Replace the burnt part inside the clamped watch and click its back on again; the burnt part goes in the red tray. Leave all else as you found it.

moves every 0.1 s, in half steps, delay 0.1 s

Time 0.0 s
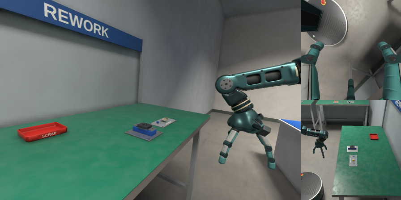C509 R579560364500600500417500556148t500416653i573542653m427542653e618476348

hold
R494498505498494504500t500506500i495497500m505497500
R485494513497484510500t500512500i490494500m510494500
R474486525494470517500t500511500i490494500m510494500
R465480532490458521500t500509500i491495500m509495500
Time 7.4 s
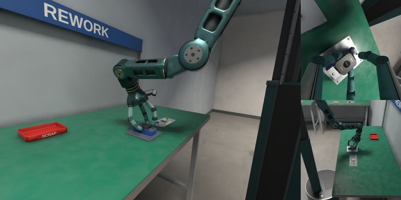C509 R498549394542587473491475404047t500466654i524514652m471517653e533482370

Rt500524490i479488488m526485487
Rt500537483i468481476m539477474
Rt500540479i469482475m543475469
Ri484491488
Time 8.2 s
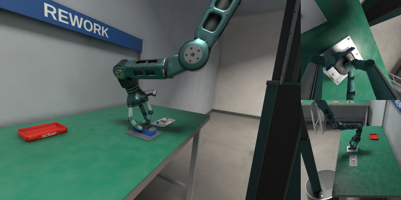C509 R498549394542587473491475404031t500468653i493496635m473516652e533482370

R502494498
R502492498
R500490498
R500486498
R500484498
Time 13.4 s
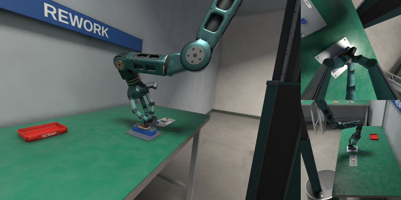C509 R498540394542587473490475404002t500490652i508504652m493504652e534482369

R473478448494498499500
R458492422488498497500
R451500406482496496500
R449504405475494494500
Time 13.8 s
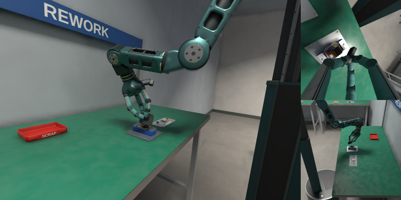C509 R492537381543585469491470405002t500490652i508504652m493504652e528480366

R453520412475494494500
R461538425478494496500t500507497i495496498
R475552452484496500500i495496498
R488554479490500501500i495496497m505496497
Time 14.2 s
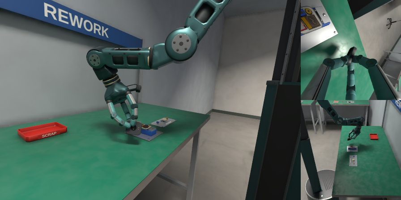C509 R483542363549577458495455411002t500490652i508504652m493504652e516474364

R498544496i495496497
R500528502i495496497
R500514502i496496497m505496497
Ri496496497m505496497
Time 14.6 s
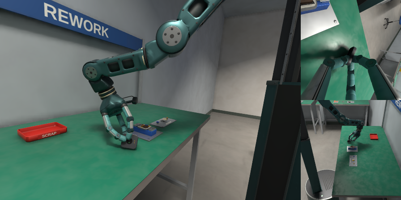C509 R482550362548576456494452412002t500490653i507504652m493504652e513471365

Ri496496497m505496497
Ri496496497m505496497
Ri496496497m504496497
Ri496496497m504496497
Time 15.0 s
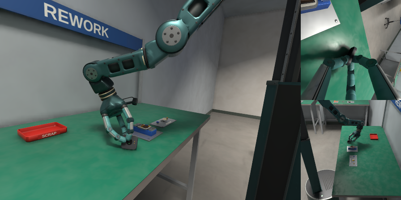C509 R482550362548576456494452412002t500490653i508504652m493504652e513471365

Rt500506497i497497498m503497498
R500502500502500504500t500502499i499499499m501499499
R500502502505502508500t500499500i501500500m499500500
R502502502507504513500t500498500i501501500m499501500
R504502502512506519500t500500499
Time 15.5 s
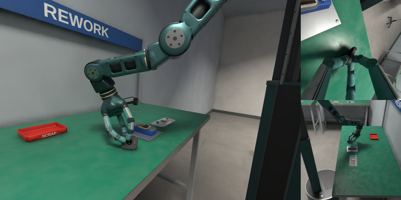C509 R482551362543580458496455411004t500488653i509505652m492505652e518475364

R504502502514508523500t500500499m499501500
R506502501514510525500t500498499i503502500m497502500
R506504503517510527500t500492500i509505501m490506501
R508506503517510527500t500497500i506503501m493504501
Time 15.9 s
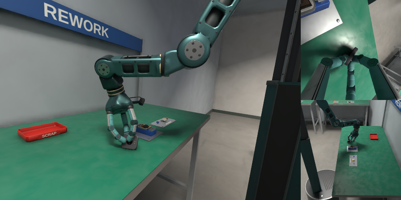C509 R483552363523591466497466406016t500482652i514508652m487508652e532482361

R508508503514508525500t500494500i508505501m492504501
R506508503514508523500t500498500i503502500m497502500
R505506506512508521500t500492500i507504500m494504500
R505508506510506519500t500497500i503502500m497501500
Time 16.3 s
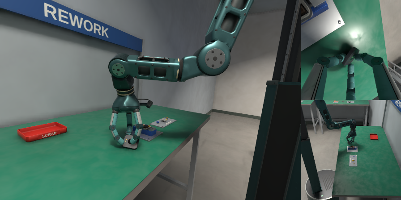C509 R483553364507596474496474404028t500477653i519511652m482510652e544486359

R505510506507504513500t500493499i507504500m493504500
R504508504507504509500t500496499i505503500m496503500
R502508504t500492499i509505500m492505500
R500506504i506504500m496502500
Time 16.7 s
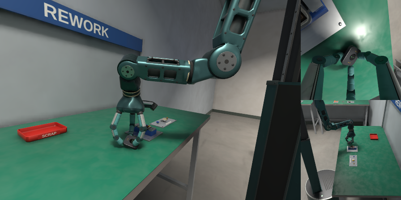C509 R484554365499598478495478403044t500469652i527516652m475514652e549487359

R501504506t500494500i508505500m494503500
R501500506i503502500
Rt500495501i500500501
Ri497498500
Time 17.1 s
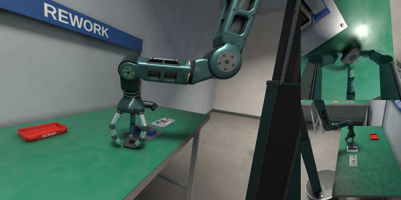C509 R484554366499598478496478403055t500465652i532519652m470517652e549487359

Rt500497501
Ri499499500m501499500
Rt500502500i495497499m506497499
Rt500505499i493496498m508496498
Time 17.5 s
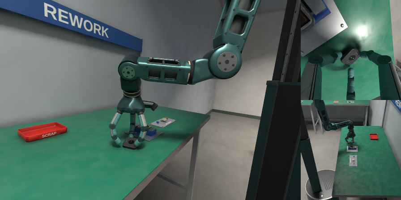C509 R484554366499598478496478402049t500466652i528516652m473516652e549487359

hold
R500498502t500501500i499500500m501500500
R500498504t500497501i504502501m495503501
R500498504t500490502i511506502m488507502
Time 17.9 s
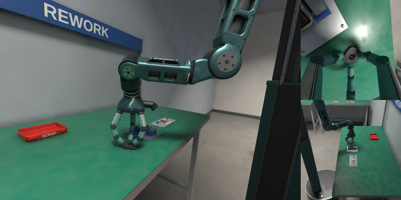C509 R484554366500598478496478403044t500468651i526515651m475515651e549487359

R501498506t500496501i505503501m494503501
R501496506t500493501i507504501m493504501
R500494504t500497500i502501500m498501500
R498484504506500501500t500493500i507504500m493504500
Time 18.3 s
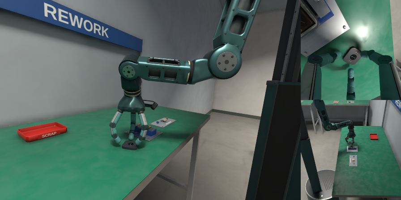C509 R484553368499598478495478402063t500460653i534520652m466520653e549487359

R498472504512500501500t500489500i510506500m490506500
R500466504520500500500t500488500i511506500m489506500
R500468504526500499500
R500472504524500498500
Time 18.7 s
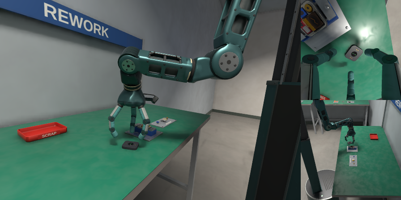C509 R484546369499600494496494400088t500447653i545526652m455526653e550487358

R498478504518500498500m498501500
R498488502
R500496500502500500500
hold
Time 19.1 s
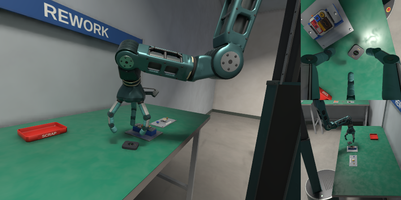C509 R484544370500600500495500400089t500447653i546526652m454526653e549487357

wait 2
Rt500495501i504503501m496502501
Rt500485502i513508502m487507502
Rt500479501i521512501m479512501
Rt500477499i522513499m478513499
